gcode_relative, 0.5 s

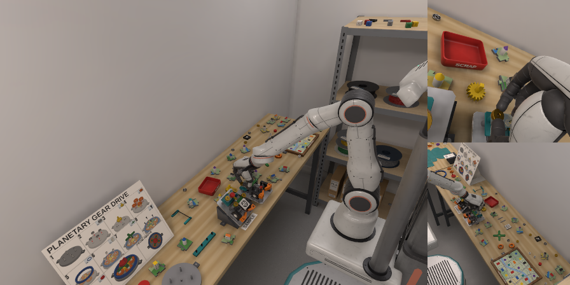R 579 24 60, 0 1 -100, 91 -41 -1, 4, tips 23 47 154, 26 83 156, 9 61 96, -14 57 86, -30 57 77. Base. Camera 3 917 1004, 54 -65 -54, -80 -60 -8

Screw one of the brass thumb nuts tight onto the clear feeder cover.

G91 G1 X-1.2 Y-0.4 Z0.4 A-0.3 B-0.4 C-21.9 S0.0
M100 (middle) 0.0 1.1 -4.9
M100 (ring) 0.2 1.7 -3.6
M100 (little) -1.1 1.3 -3.6
